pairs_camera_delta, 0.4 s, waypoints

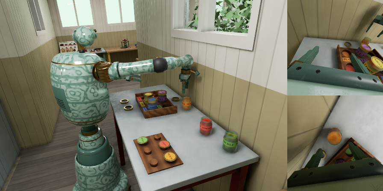R 303 -46 1334, 5 91 40, -43 38 -82, 84. L -35 -149 1594, 95 23 18, 8 39 -92, 100. Base. Camera 662, -6 -92 -40

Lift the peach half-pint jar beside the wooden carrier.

R: position x=+13 y=+17 z=+0 rotation rx=-0.7 ry=-13.7 rz=-6.6 grip=-1 | L: position x=+0 y=-1 z=+0 | base forward=+0 left=+0 turn_left=+0.0
